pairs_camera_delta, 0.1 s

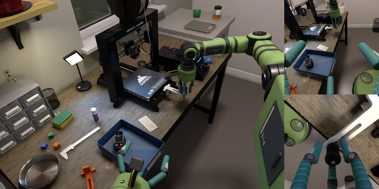R 214 -15 1011, 7 75 65, -66 -46 60, 40. L 10 162 524, 31 -44 84, 90 -13 -41, 102. Camera 1511, -7 -75 -65

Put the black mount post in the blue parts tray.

R: position x=+0 y=+0 z=+0 rotation rx=+3.0 ry=+31.4 rz=+27.3 | L: position x=+0 y=+0 z=+0
